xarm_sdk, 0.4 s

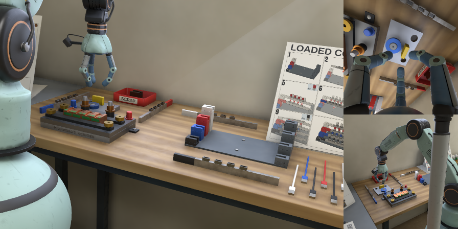R 521 143 94, -1 1 -100, 99 -16 -1, 39, tips 0 -27 146, 24 14 146, -24 14 147. Base. Camera -483 -500 381, 89 34 -31, 37 -92 7
arm.set_servo_cartesian([521.3, 142.8, 94.2, -179.5, -0.2, 80.9])
arm.set_gripper_position(233)
arm.move_thumb(0.0, -27.5, 146.2)
arm.move_index(24.0, 13.8, 146.4)
arm.move_middle(-23.6, 13.8, 146.6)
base.move(0.0, 0.0, 0.0)

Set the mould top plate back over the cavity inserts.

arm.set_servo_cartesian([540.5, 140.9, 74.0, -180.1, -0.1, 89.5])
arm.set_gripper_position(237)
arm.move_thumb(0.0, -27.2, 146.2)
arm.move_index(24.1, 13.6, 146.5)
arm.move_middle(-23.8, 14.2, 146.6)
